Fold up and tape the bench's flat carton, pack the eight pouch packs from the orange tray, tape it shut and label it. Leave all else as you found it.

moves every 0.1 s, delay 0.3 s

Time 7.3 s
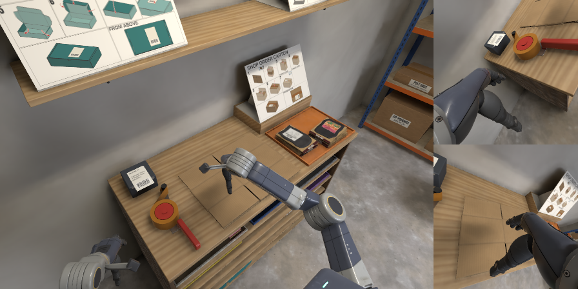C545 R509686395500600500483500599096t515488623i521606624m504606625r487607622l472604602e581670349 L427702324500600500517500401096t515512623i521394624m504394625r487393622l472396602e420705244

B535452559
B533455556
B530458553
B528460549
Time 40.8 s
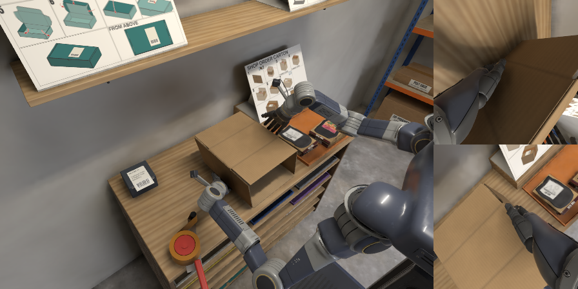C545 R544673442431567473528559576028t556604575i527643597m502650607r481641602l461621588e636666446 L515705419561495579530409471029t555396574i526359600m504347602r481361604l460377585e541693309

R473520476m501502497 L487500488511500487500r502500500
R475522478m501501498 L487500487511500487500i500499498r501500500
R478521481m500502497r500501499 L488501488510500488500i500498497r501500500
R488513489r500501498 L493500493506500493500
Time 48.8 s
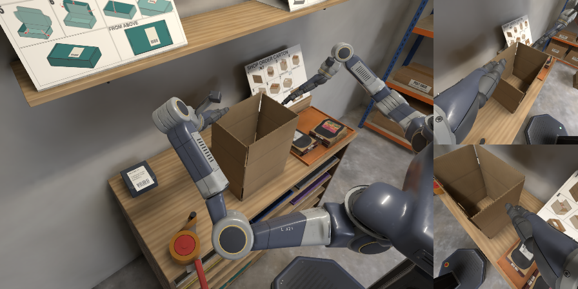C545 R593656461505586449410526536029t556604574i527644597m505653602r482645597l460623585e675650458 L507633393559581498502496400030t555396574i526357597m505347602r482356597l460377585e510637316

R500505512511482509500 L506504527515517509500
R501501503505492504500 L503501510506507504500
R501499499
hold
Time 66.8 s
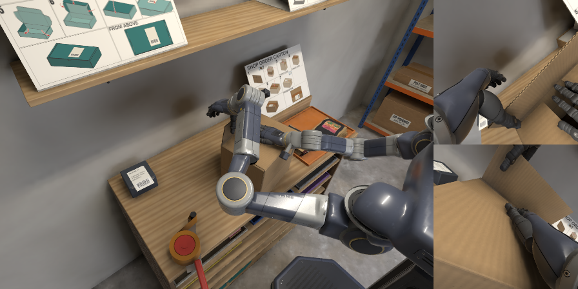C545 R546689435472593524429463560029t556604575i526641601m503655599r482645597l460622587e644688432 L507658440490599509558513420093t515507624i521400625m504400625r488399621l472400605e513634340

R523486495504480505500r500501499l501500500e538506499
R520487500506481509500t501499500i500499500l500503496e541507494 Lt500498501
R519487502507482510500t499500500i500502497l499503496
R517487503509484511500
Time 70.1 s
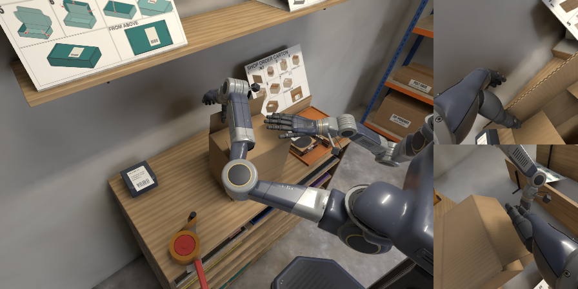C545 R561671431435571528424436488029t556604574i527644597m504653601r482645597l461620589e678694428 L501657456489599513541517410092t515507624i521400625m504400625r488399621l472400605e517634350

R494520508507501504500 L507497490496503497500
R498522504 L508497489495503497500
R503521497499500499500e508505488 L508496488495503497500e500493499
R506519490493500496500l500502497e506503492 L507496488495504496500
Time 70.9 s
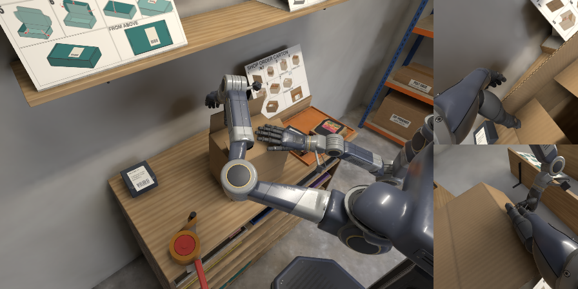C545 R555685430436568537425434492029t556604574i527644597m504653601r482645597l460621587e676703412 L505655449497600505535505406092t515507624i521400625m504400625r488399621l472400605e516631348

R506499490476500485500m500499502l500501497 L506497489495503496500
R505500492476500486500l500501497 L506497491496503497500
R505504493480500488500l500501497
R504509494486500491500r500498503l500497501 L502499497
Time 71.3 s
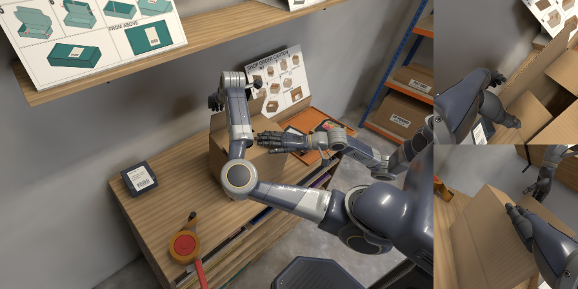C545 R559688424451586513414450511029t556604574i527644597m504654601r482646596l460623586e671700420 L508654444502600496530496405092t515507624i521400625m504400625r488399621l472400605e516630348

R503512496491500493500m500498502r500497504l499499498
Rm500497504
Rm500495506r499495507l498498501
Ri500498502l498497503 L500500501
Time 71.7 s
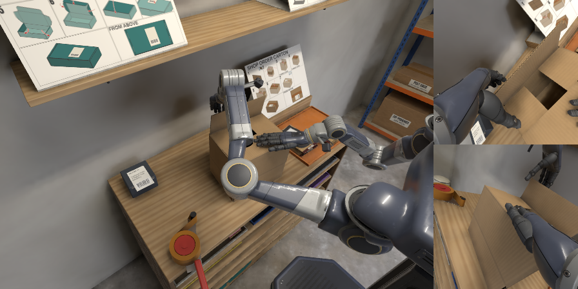C545 R561687420463592489408466522031t556604574i527644596m505657598r483649592l461627580e666695428 L510653441504600493527492404092t515507624i521400625m504400625r488399621l472400605e516629347

Rm499494508r499493510l498496505
Ri499497503m499493509r499490512l498496506 L502499494500499500500
R500511500m499492510r498490513l498495507 L505499488
Ri499498503m499492510r498489512l498495507 L508499483500499500500
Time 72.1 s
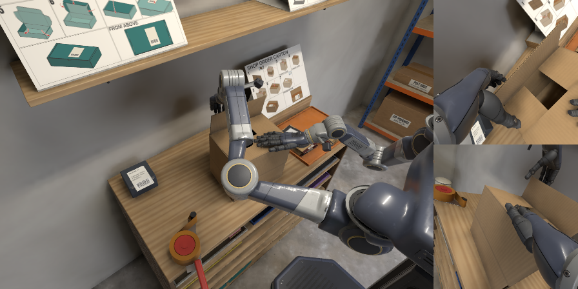C545 R561688420464592488408467522032t556604574i527645595m505658596r483651589l460628576e667696427 L510653441504600493528492404092t515507624i521400625m504400625r488399621l472400605e516629348

Ri499497504m499492509r498490512l498495507 L511500481e494501483
Ri500498503m499492509r498489512 L512503480e494501481
Rm499492509r498488513l498495507 L513506480i500502501
Ri500499501m499491510r498487513 L512509481498500499500
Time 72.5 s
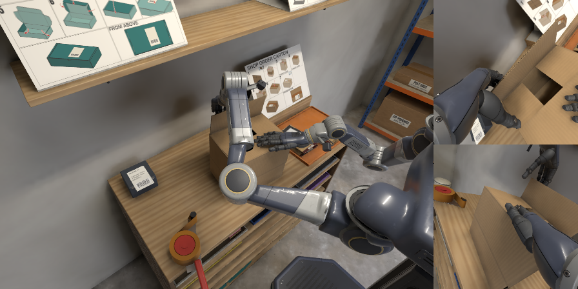C545 R561687420463592488409466522031t556604574i527643597m504657598r483649592l460626579e667696427 L512653436504600493529492405093t515507624i521399625m504400625r488399621l472400605e513630341

Rm499490510r498486513l498495506 L510513484i501506502
Rr498486513l498494507 L508517488497501498500i501508503m501503501
Ri500501499m499490509l498494507 L506521491i501509503
Rr498484515l498494507 L504524494i501509502m501503501
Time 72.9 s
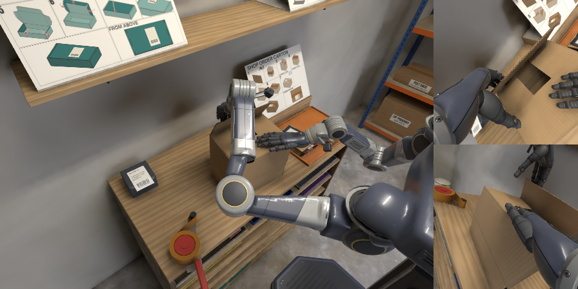C545 R561687420462592489409465522029t556604574i527642599m505655601r483647594l460625582e667696427 L517656428504600493530492405096t515507624i520394624m503397624r488399621l472400605e511633335

Ri500501498m498490509r498484515l498493508 L502526497499500500500
Rm498490510r498484515l498492508 L500524501502500501500
Rm498490510r497486513 L498522503504500503500e500513492
Rm498490510r497486513 L497519503504500503500i500499500m499499500e500510492
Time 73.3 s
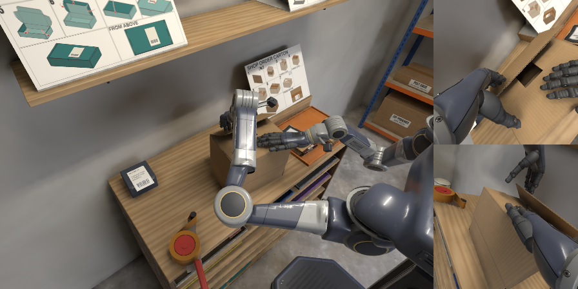C545 R561687420462592489409465521029t556604574i527643598m505653601r483646595l460625583e667696427 L519662424505600492529491405092t515507624i521400626m504400625r488399621l472400605e511637332

Rr498486513l499492508 L497514503504500503500
L498510503i499498499m499496500
R501514500r498486514 L499507502i499497499m499495501
R501502500e492488516 Li500496499m499494501
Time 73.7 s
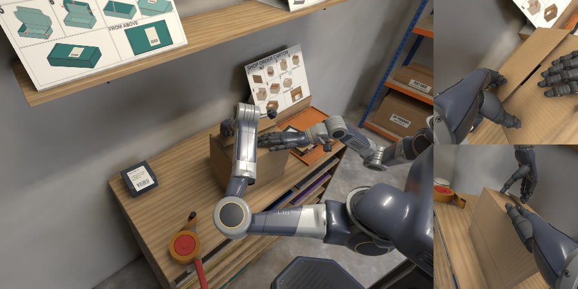C545 R561687420462592490409464521029t556604574i527643596m504652602r482645596l459624584e667696427 L519670425502600498529498404089t515507624i522404626m505403625r488399621l472400605e511643328

R498491500495502492500m499491509 Lm499493501
R487492505500510493500l500494506 Li500499500
R476499509505519495500r500490509l501496504 Lm499492500
R468504512509524497500m500499502r500492507l501504496
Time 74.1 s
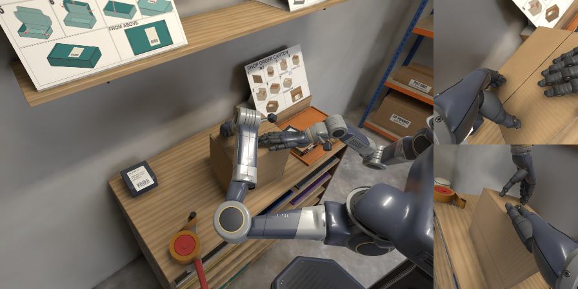C545 R561685420463592489408466522028t556604574i527643596m504650605r482644599l459622586e666694430 L519671425500600501529501404090t515507624i521401625m504403625r488399621l472400605e511645327

R465507513511525498500m500501500r499495505l501507494
R471511511509521498500m501503497r499497502l501506494 Lt500501500m501501501
R479515508507515499500m501504496r499499501l501503497 Lm501502501
R488520506m501501499r500499500l500500499 Lm501503501
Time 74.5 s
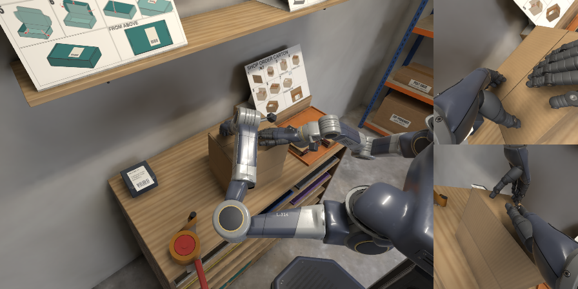C545 R552683424467594504414468540025t556604574i527643596m503645611r482635607l459616592e652688435 L518672426500600501529501404094t515506624i521399625m503395625r488399621l472400605e511644327

R495523504m500502498r500499501l500499500e502503497 Lm501504501
R499519503m500501498r501497503 Lm502505501
Rm500501499r501497503l499502497 Lt501502499m501505500
Ri500501500r501497503l499502496 Lm502506500
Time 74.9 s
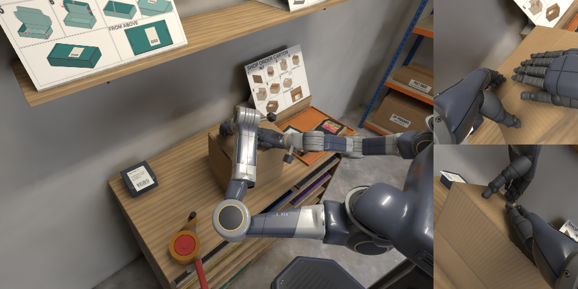C545 R542687428468592523426461554028t556604574i527643596m504652604r481642601l461621588e642686433 L518671426500600500529500404093t514506625i521400625m503395625r488399621l472400605e511644327

R500511501496500496500r502497503l499502496 Lt501502500m501507500
R500510501i500498502m501499502r502495505
Ri500497503m501497503l500498501 L499500499t501505499i500496499m501502501r500496500l500496498
Rr502494506l499501497 L493480494499500500500t501514494i500489495m501492498r500488497l500490494
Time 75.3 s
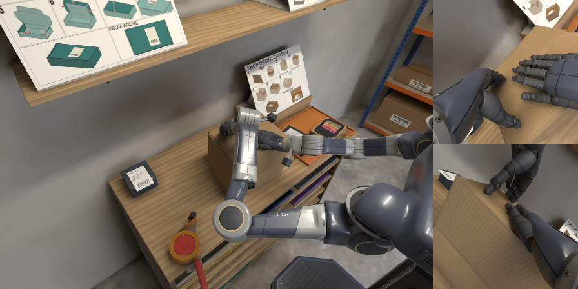C545 R542689428468591524426460554031t556604574i527645595m504656600r481646596l460622586e642687432 L518672426500600501529501404094t515507624i521400625m504397625r488399621l472400605e511644327

Rm500496504l499501497 L486460489t501514494m500489497
Rt499499501i499497504r502494507l499501496 L490467492t500507496i500493497l499494496
Rr502495506 L497488497t500500499
Rr503494507 Lt499498501m499499500
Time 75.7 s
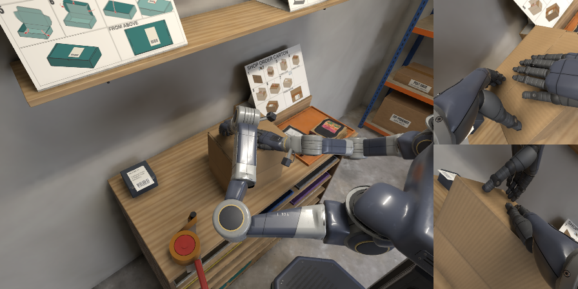C545 R542689428468592524426460554031t556604574i527645595m505655599r482645596l460623586e642687432 L516666424500600500529500404096t516516621i521392623m505394624r488391620l472393601e510640326

Rt501499502i499496505m500496505l500499502
Rt503498502
Rt501499502m500495506r503493508
Rt499500502i499496505l500500501 L501500501
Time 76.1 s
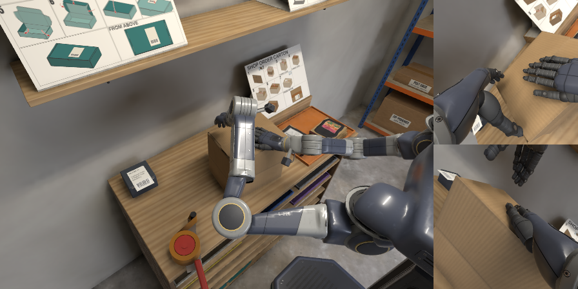C545 R541689428468592524426460555031t555604573i527645595m504655599r482646596l460623583e642687432 L514660422500600500529500404096t516519619i521388621m504388622r488387618l472390598e510639326

Ri499496505m500494506 L500501502
hold
Rt499500501i499495506m500494506
Ri499494506m499494507 L501500500
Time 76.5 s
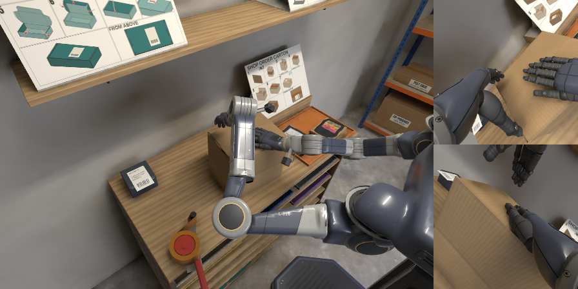C545 R542689428467591524427460555031t556604574i527644596m505655600r482645597l460623585e642687432 L514660423500600500529500404096t515519620i521388621m504388622r488387618l472390598e510639326

Ri499493507r503493507
Rt500500501i499494505
Ri499496503
Rt500500501
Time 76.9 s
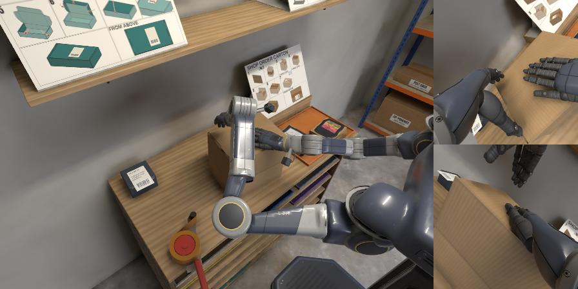C545 R541689428467591524427459554030t556604575i527644597m505654601r482645597l460623586e642687432 L514660423500600500529500404096t515519620i521388621m504388622r488387618l472390598e510639326

L498500499500499500500
Rt498500501i499498503m499494507 L492503494500497500500
Rt496501501r503494506 L483506486500494499500e500511489
Rt500499501 L473510477500490498500e501520483
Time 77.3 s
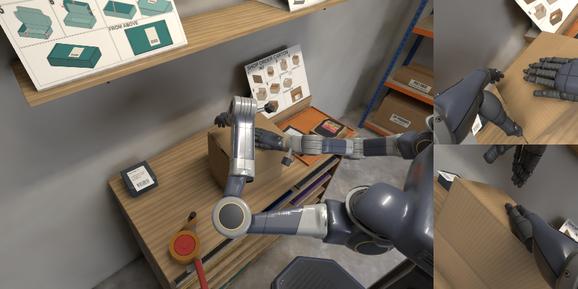C545 R541689428467591524427459554029t556604574i527643596m505654601r482644598l460623586e642687432 L514660423500600500529500404096t515519620i521388621m504388622r488387618l472390598e510639326

Rt499499501i499496505 L463514468500486498500e504529479
L457517458499482498500e507535475
Rt498500501r503494507 L453521447499478497500e511538472
Rt499500501 L452525436499474496500e517543469
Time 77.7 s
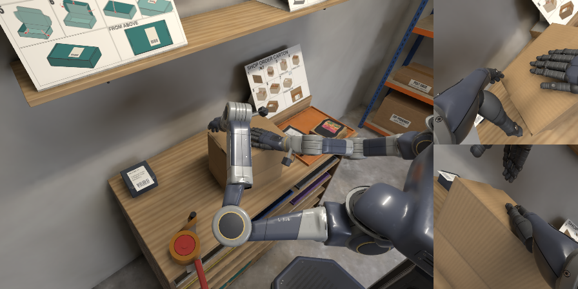C545 R542689428467591524427459554030t555604574i527644596m504654601r482645597l460623586e642687433 L507663417501600500538500407096t515519620i521388621m504388622r488387618l472390598e511644322

Rt498500501 L455528425498472495500e523545469
Rt499500501 L462532417498470494500e528545471
Rt499500501r503494506 L470534412498468492500e532543475
Ri500496504m500493506 L481536410497467491500e535539480
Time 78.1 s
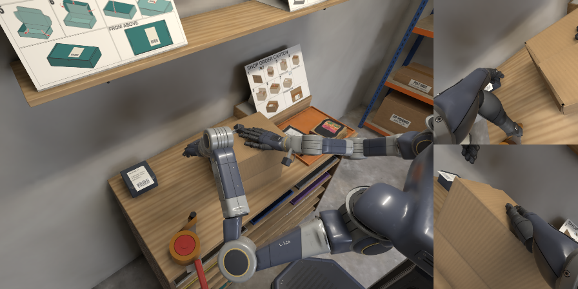C545 R541689428467591524427459554030t555604574i526644597m504654602r482645598l460623586e642687432 L487672394506600501566497425096t515519620i521388621m504388622r488387618l472390598e516661309

L492536412497468490500e537535484
L503535419497470490500e536531489
Rm499493507 L511532429497473490500e532526494
Rm499495506 L515527441498477491500e528521497
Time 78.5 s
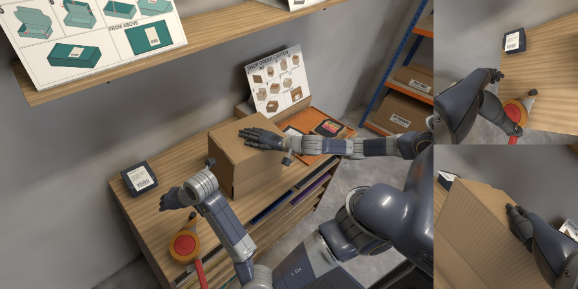C545 R541689428467591524427459554029t555604575i526643597m504654601r482645598l460623586e643687432 L474689351519598505594484469096t515519620i521388621m504388622r488387618l472390598e534684296

L515521455498482493500e522515499
Rm499494507 L513514470498488495500e515510500
L508507485499493497500
Rm500493507r503495506 L503503495
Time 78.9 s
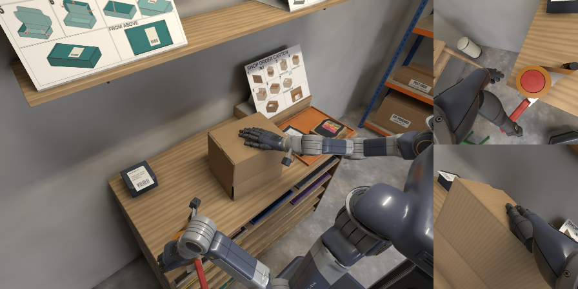C545 R541689428467591524427459554029t555604574i527643597m504654601r482645598l460623586e643687432 L479702322529595513595470506096t515519620i521388621m504388622r488387618l472390598e547693294

Rt499500500
hold
Rt498501501m499493508r502495505
Ri500496505r502494506
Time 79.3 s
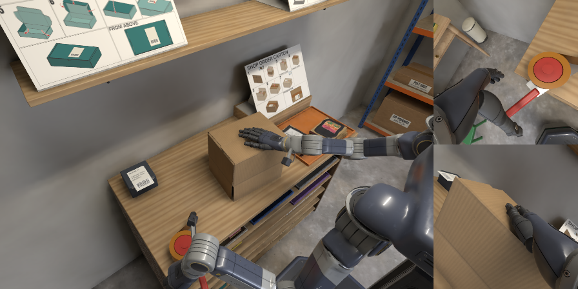C545 R541689428467591524427459554029t555604574i527643597m504654601r483645598l460623586e642687432 L482705316531594515593466516096t515519620i521388621m504388622r488387618l472390598e549695294

Rr502495505 L501499501
Rt500500501
L501499501
Rt501499500i500496504m500492508
